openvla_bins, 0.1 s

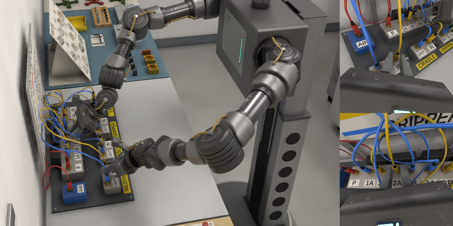R -374 88 1674, -71 69 14, -39 -55 74, 22. L -212 183 1543, -71 28 65, 46 -52 72, 19. Base. Camera 1135, 1 -81 -59

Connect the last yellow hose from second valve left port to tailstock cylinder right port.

128 128 128 128 128 128 63 128 128 128 128 127 128 63 128 128 128
